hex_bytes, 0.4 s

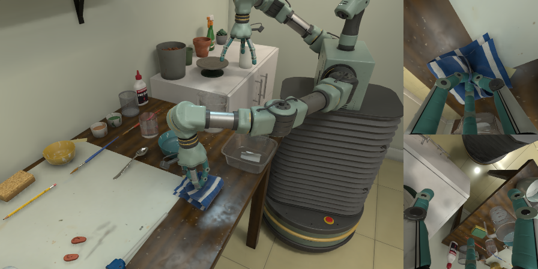R 164 435 1241, 0 100 0, -29 0 -96, 142, tips 0 -82 147, 71 41 147, -71 41 147. L -20 647 668, 15 98 -9, -85 18 50, 3, tips 0 8 149, 9 -6 148, -6 -7 149. Camera 679, -1 57 82, 100 1 0

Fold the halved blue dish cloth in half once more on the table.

8008008008008008000008008008008008008008008008007F38588087F48147FCFFF800800800800800800800800800
